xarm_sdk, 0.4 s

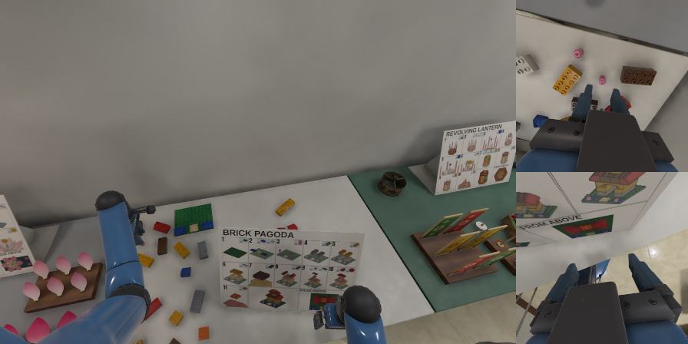R 232 -221 79, 0 0 -100, -3 -100 0, 94. L 513 450 59, 1 -1 -100, 97 23 0, 36. Base. Camera 110 0 852, 68 0 -73, 0 -100 0
right.set_servo_cartesian([232.0, -220.8, 78.7, 180.0, -0.1, -1.7])
right.set_gripper_position(850)
left.set_servo_cartesian([512.6, 450.0, 59.1, 179.8, 0.4, 103.5])
left.set_gripper_position(322)
base.move(0.0, 0.0, 0.0)

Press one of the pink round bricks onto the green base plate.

right.set_servo_cartesian([232.0, -221.0, 78.6, 180.0, -0.1, -1.7])
left.set_servo_cartesian([510.9, 459.6, 54.9, 179.8, 0.1, 103.5])
